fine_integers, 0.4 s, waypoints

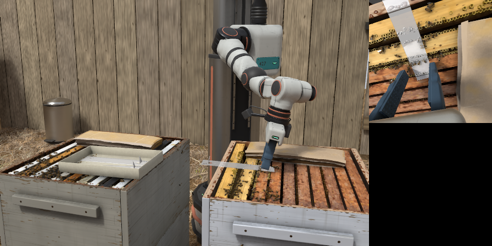R 533 -317 619, -14 -17 -98, -79 61 1, 50. Camera 1416 -1017 987, -87 43 -23, 45 90 0
53343,-31675,61863,12992,-26402,1324,4996

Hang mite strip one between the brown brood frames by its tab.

48113,-42476,66223,15010,-29754,-1829,5595
